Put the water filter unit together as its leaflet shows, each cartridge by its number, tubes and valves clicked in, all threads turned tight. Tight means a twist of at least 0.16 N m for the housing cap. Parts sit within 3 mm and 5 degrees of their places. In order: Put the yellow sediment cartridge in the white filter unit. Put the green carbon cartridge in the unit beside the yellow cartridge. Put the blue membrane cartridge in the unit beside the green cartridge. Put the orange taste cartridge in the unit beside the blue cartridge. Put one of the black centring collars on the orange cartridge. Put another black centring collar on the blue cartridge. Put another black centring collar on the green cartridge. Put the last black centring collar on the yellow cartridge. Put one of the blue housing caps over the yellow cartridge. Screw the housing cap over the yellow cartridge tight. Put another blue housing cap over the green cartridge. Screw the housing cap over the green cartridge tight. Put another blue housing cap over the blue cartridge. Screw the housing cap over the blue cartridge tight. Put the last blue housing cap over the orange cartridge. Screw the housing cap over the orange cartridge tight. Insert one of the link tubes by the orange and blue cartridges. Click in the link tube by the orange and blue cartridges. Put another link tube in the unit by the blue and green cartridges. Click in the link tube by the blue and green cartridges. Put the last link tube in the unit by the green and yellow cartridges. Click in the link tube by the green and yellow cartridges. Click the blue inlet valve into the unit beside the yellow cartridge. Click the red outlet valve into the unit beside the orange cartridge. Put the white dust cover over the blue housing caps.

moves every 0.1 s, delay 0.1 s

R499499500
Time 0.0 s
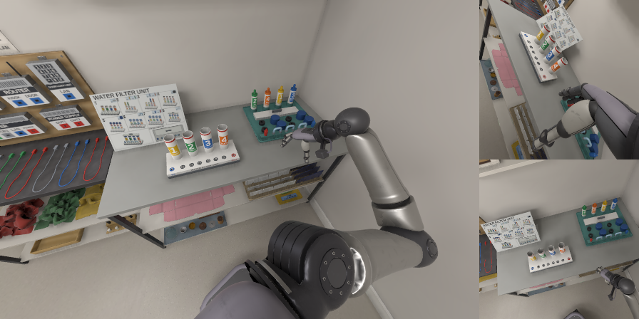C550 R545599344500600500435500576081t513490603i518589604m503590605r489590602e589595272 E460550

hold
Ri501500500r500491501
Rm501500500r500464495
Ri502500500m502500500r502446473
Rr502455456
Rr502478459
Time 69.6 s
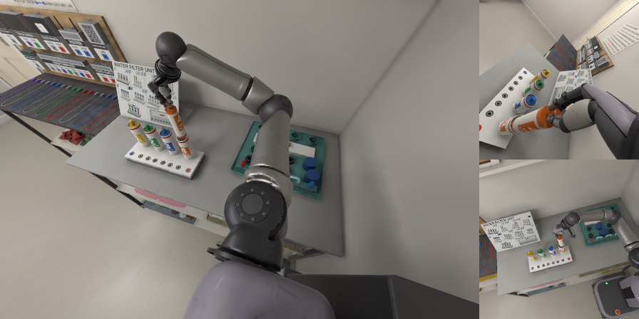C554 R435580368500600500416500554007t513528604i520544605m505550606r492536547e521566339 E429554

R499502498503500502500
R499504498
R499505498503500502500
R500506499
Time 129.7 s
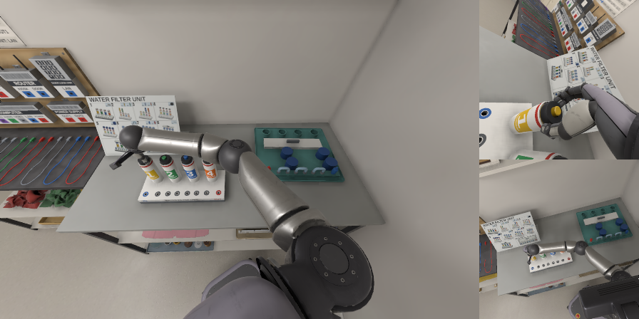C551 R403619347499600503427497568045t512510604i520568605m505568606r492535549e495578317 E469552

Rr500499505
R500497498
R500490498e499498500
R501482499t500496500i500504500m500504500r500500502e499494501
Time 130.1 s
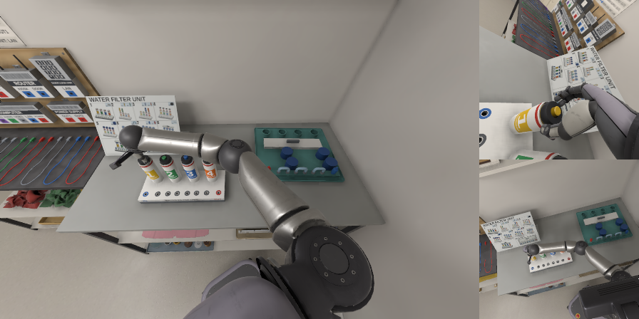C551 R403618347499600503427497568048t512509604i520569605m505570606r492534554e495578317 E469552

R504478500t500490500i500510500m500510500e503494502
R509479501
R522482504500502500500
R535485508500505500500
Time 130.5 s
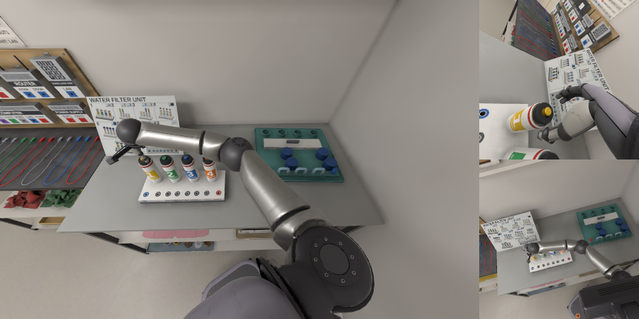C551 R405612348499600503427497568065t512501605i520578605m505578606r492534555e496576318 E469552

R549488512500508499500
R557491514500511499500e550500516
R562495515499513499500e553504513
R564498515499514500500e554504510
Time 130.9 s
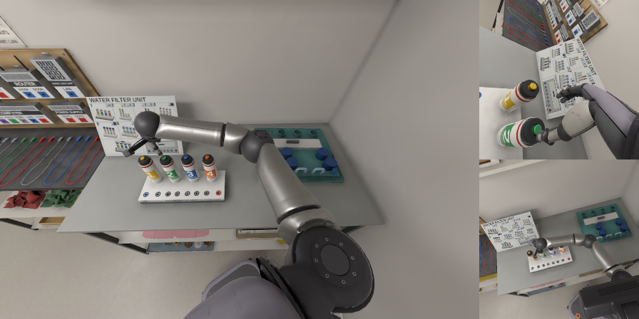C551 R421609352499600503434497575067t512499604i520579605m505579606r492534556e509575323 E469552

R565501516499515500500e555504506
R565503516500516500500
R564505515500518499500
R564506515499518499500
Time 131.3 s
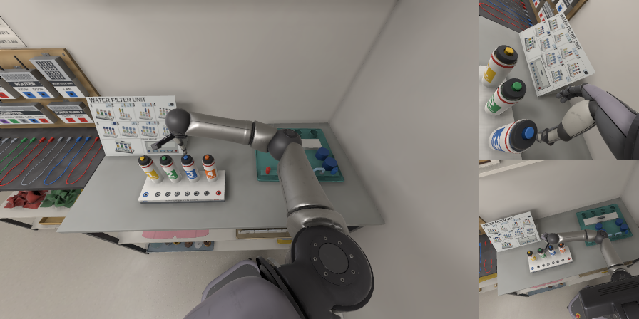C551 R443609358499600503449497586068t512499604i520579605m505579606r492534556e528576326 E469552

R564507515499519499500e545501494
R564508515499519499500e545504491
R563509515500520500500e542503489
R563510515500520500500e540502487
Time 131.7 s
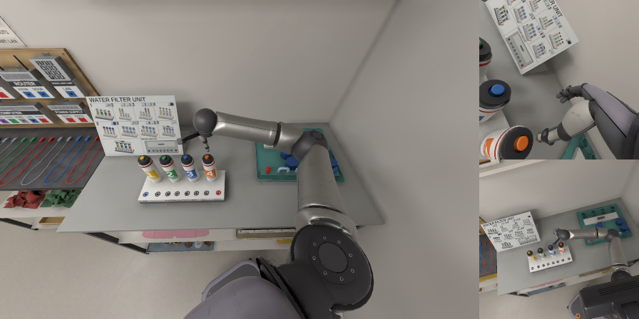C551 R465611364500600502469498595068t512499604i520579605m505579606r492534556e545576324 E469552

R563510515500520500500
R563512515499520499500
R563512516499520499500
R562513516499520500500
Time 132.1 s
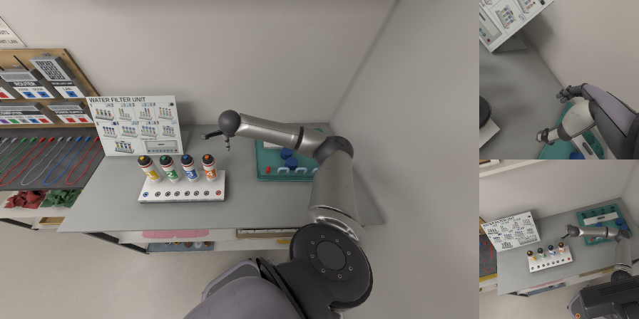C551 R487616370501600501493499600068t512499604i520579605m505579606r492534556e559576320 E469552

R562513515500520500500
R562514515500520500500
R562515515500520500500
R562515516500519500500e522501482
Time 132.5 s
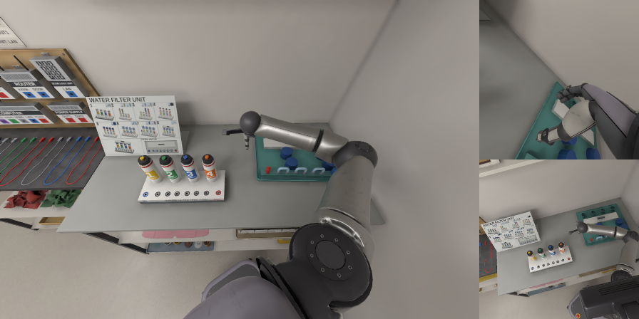C551 R509621376500600501517499599068t512499604i520579605m505579606r492534556e569575313 E469552

R562517515500518500500
R562518515500517500500
R562519515500517500500
R560520515500516500500
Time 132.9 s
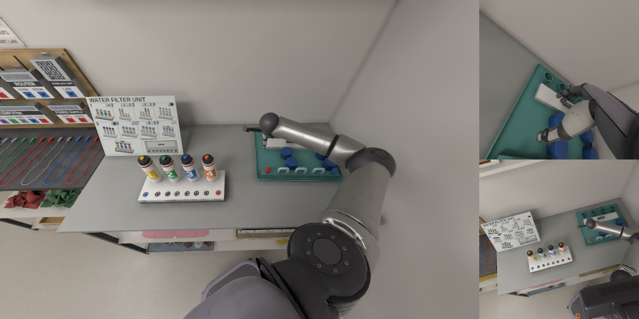C551 R530627381500600500538500593068t512499604i520579605m505579606r492534556e576575308 E469552

R559524514500514499500
R556527514500513500500
R548531512500511500500
R537532509501508500500
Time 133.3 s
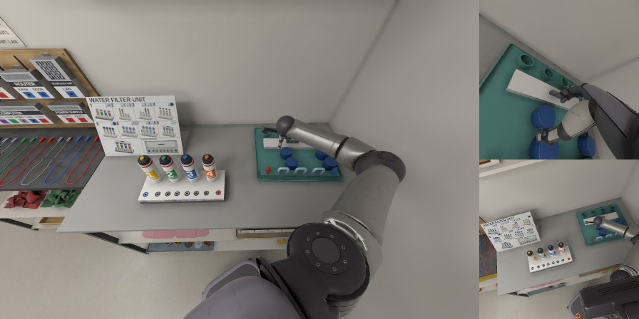C551 R551636387500600500553500585068t512499604i520579605m505579606r492534556e579574305 E469552

R523529505501505499500
R512523502
R504514500
R501506500500500500500
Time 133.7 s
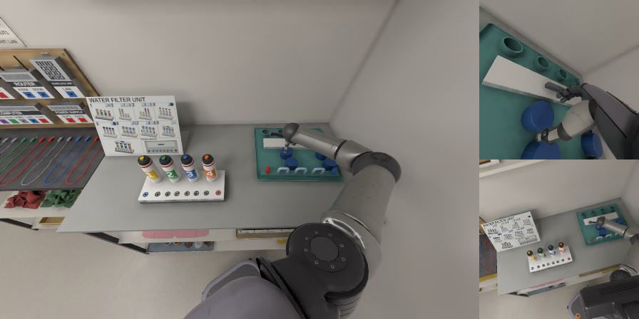C551 R559645389501600500558500581068t512499604i520579605m505579606r492534556e579576305 E469552

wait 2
R499499499
hold
R499502499
R498506500
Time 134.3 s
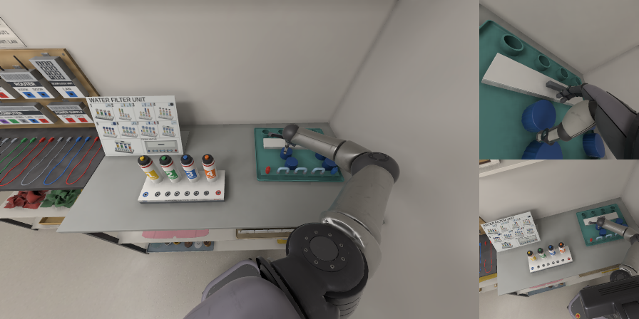C551 R559646389500600500558500582068t512499604i520579605m505579606r492534556e578577306 E469552

R497511501
R497513501
R498514500
R499513499
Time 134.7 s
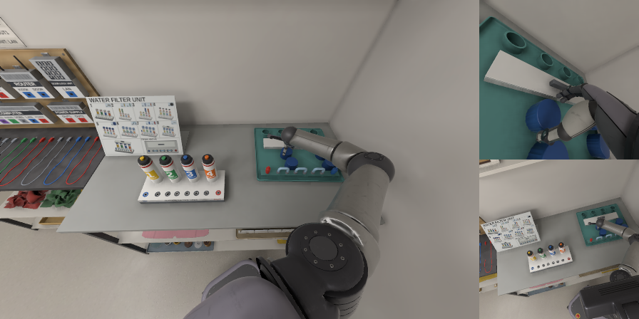C551 R558650389500600500558500582068t512499604i520579605m505579606r492534556e577578307 E469552

R500510499
hold
hold
hold
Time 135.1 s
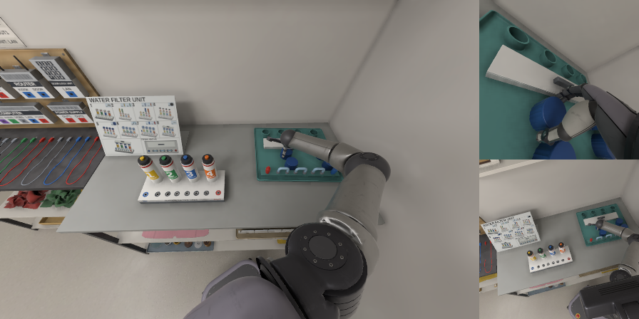C551 R558654389500600500558500582068t512499604i520579605m505579606r492534556e576579307 E469552

Rt500505500i500495500m500495500
hold
Rt500505500i500495500
Rt500505500i500495500m500495500
Rt500505500i500495500m500495500
Rt500505500i500495500m500495500
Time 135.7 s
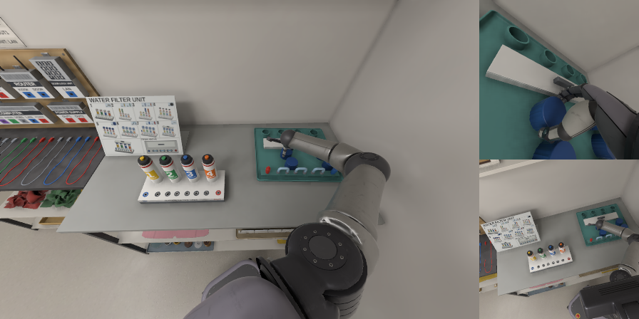C551 R558654389500600500558500582057t512505604i520574605m505574606r492534556e576579307 E469552

Rt500501500i500499500m500500499
Rt501509500i499497500m500497499r500500499
Rt501517499i499493500m500493499r500500497
Rt501523497i499489499m500489498
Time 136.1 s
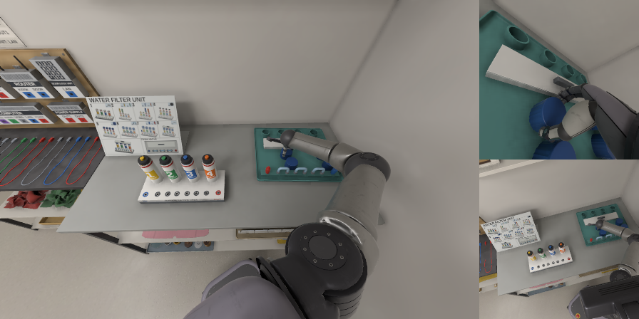C551 R558654389500600500558500582053t512506604i520571605m505572605r492534555e576579307 E469552

hold
Rt501522497i499487499m500488498r500500498
Rr500500498
Rr500500498
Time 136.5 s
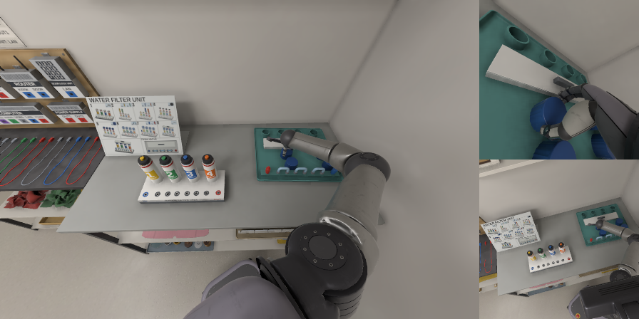C551 R558654389500600500558500582050t512508605i520570605m505571605r492534552e576579307 E469552

Ri499488499r500500498
hold
Rr500500498
hold
R499499500
Rr500501499
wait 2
R498491499
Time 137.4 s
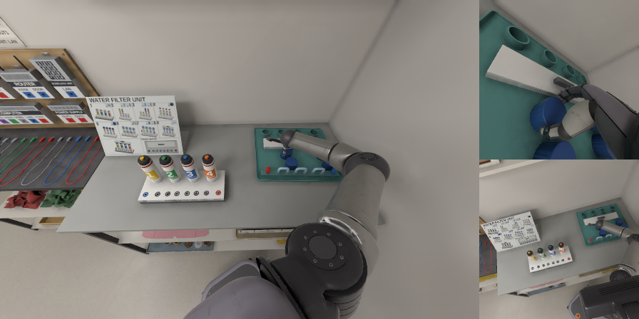C551 R558654389500600500558500582050t512508605i520570605m505571605r492535548e576579307 E469552

R495484498r500501499
R487477496500499500500
R477475493500497500500
R463472490500492500500
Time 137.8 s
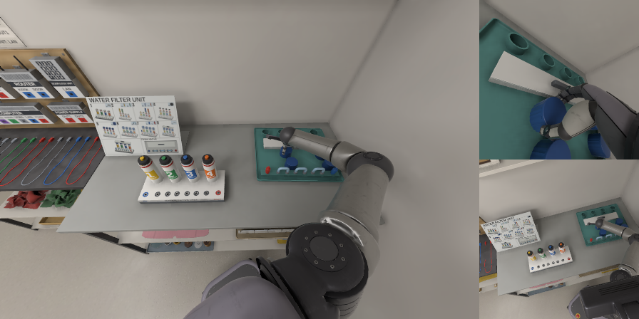C551 R556649389500600500557500582050t512508605i520570605m505571605r492536547e577578307 E469552

R452470487500488500500
R445469485500484500500e500497500
R442469484500481500500e498499502
R440471484500479500500e496500504
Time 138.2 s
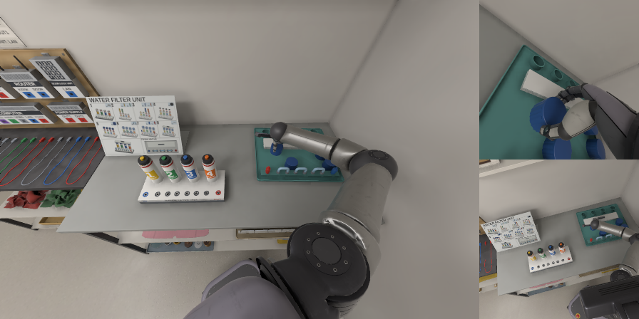C551 R540639384500600500545500589050t512508605i520570605m505571605r492536547e577576307 E469552

R440471484500478500500e492501507
R440472484500477500500
R441474484499477500500
R443475484500477500500
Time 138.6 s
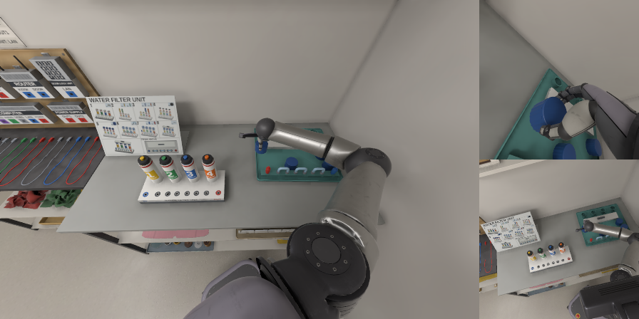C551 R520629379501600500520499598050t512508605i520570605m505571605r492536547e575576309 E469552

R444476485500477500500
R445477485500476500500
R447478485500476500500
R447479485500476500500
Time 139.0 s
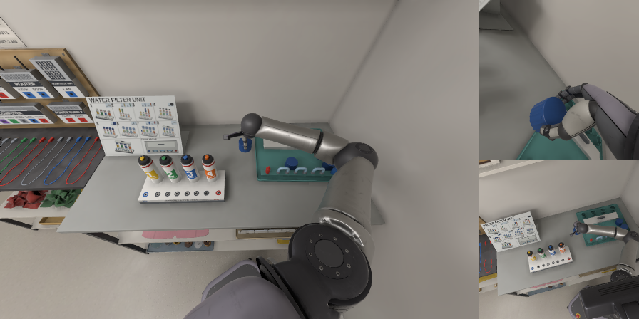C551 R501621374501600500492500600050t512508605i520570605m505571605r492536547e570576313 E469552

R448479486500477501500e477501514
R447480486500477501500
R448481486500477500500
R447481485500477500500
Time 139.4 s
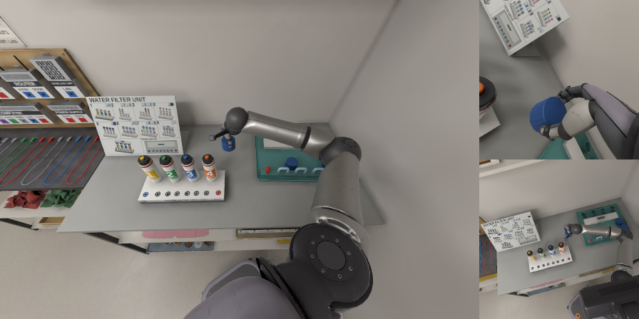C551 R483614369500600500465500593050t512508605i520570605m505571605r492536547e562576318 E469552

R447481485500476500500
R446482484500476500500e465500513
R445483485500477500500
R444484485500477501500
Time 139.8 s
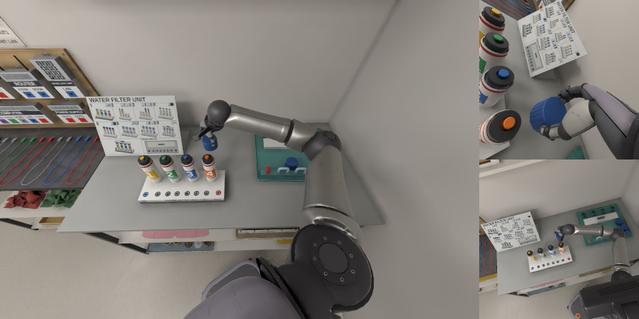C551 R464608364501600500440500580050t512508605i520570605m505571605r492536547e551574323 E469552

R442484484500477501500
R440485483500476501500t503522497e454495507
R438486482500477500500e450497504
R436487482501477500500e444498501
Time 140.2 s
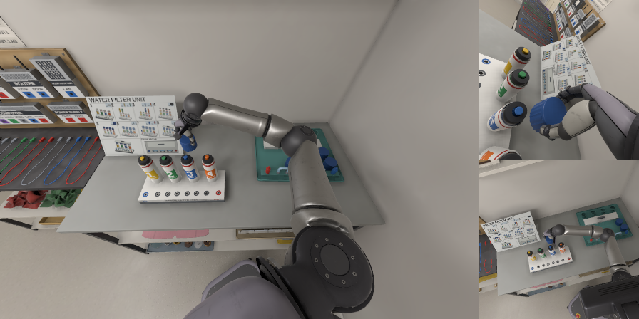C551 R444603359500600500420500560050t513508605i520570605m505571605r492536547e537573326 E469552

R435489482501478500500
R434492481501479501500
R435496481500481501500
R439502482500484501500t500523497e439496483
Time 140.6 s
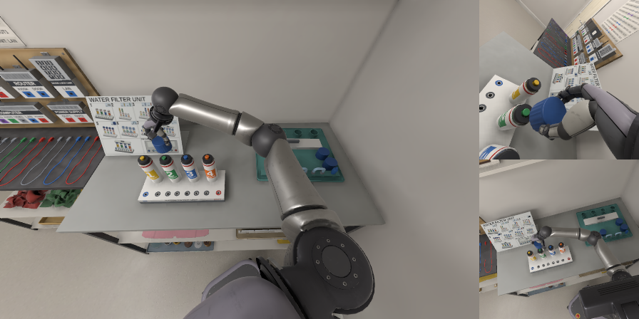C551 R422600353500600500407500537050t514508605i520570605m505571605r492536547e517571325 E469552

R445505484500488500500e443499478
R459510488501493500500
R473512492
R486509495501499501500
